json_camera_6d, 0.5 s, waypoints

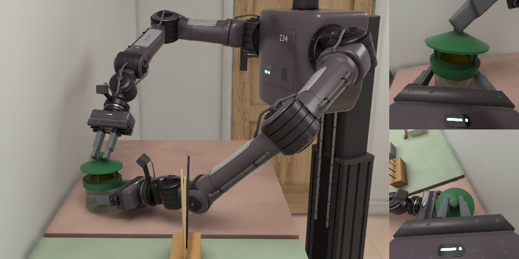R -239 65 1232, -21 87 -45, -95 -8 29, 22. L -235 162 1260, -89 5 45, 43 -26 87, 95. Base. Camera 1406, 0 -96 -28
{"right": {"position": [-0.239, 0.065, 1.232], "rotation": [-0.213, -0.488, -0.846, -0.954, -0.084, 0.289], "gripper": 0.022}, "left": {"position": [-0.235, 0.162, 1.260], "rotation": [-0.159, -0.965, -0.208, 0.428, -0.257, 0.867], "gripper": 0.095}, "base": [0.000, 0.000, 0.000]}

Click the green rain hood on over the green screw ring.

{"right": {"position": [-0.239, 0.065, 1.232], "rotation": [-0.214, -0.491, -0.844, -0.953, -0.084, 0.290], "gripper": 0.053}, "left": {"position": [-0.235, 0.162, 1.261], "rotation": [-0.157, -0.965, -0.211, 0.428, -0.259, 0.866], "gripper": 0.110}, "base": [0.000, 0.000, 0.000]}
